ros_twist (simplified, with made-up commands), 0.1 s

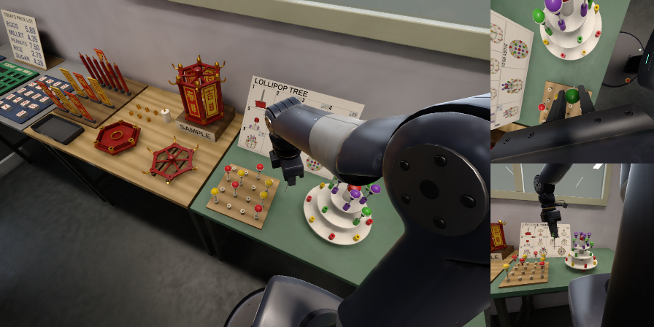R 383 222 230, 10 -17 -98, -85 -52 0, 25. Base. Camera 8 186 757, 55 26 -80, 42 -91 0

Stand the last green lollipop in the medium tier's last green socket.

twist: {linear: {x: 0.054, y: -0.257, z: -0.017}, angular: {x: -0.05, y: -0.02, z: 0.56}}
gripper: {position: 0.019}
cmd_vel: {linear: {x: 0.000, y: 0.000}, angular: {z: 0.00}}
